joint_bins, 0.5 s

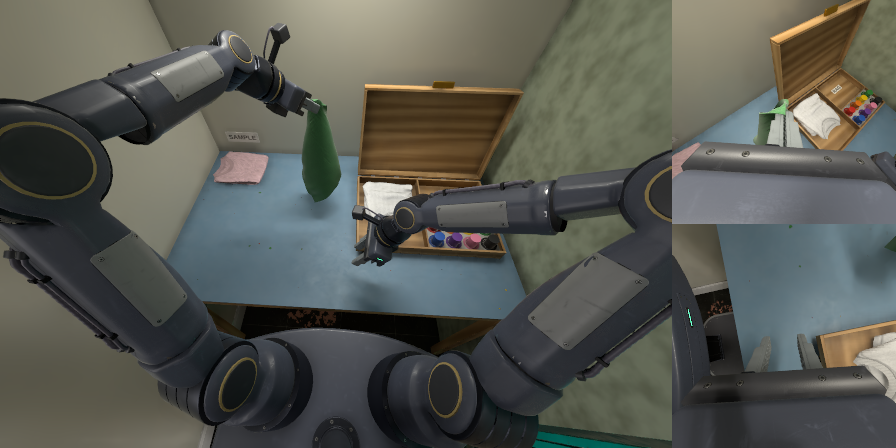R joints 8 30 31 124 -22 27 -47, 363 -24 118, 4 44 -89, 100 -9 0, 38. L joints -12 21 -4 80 17 43 -49, 612 112 374, 57 -51 -65, -67 -74 0, 2. Torso joints 466. Base. Head 5 55. Camera 45 6 708, 57 5 -82, 9 -100 0

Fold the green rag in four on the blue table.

109 123 118 139 118 129 144 87 138 149 141 123 139 122 104 3 128 128 128 128 128 128
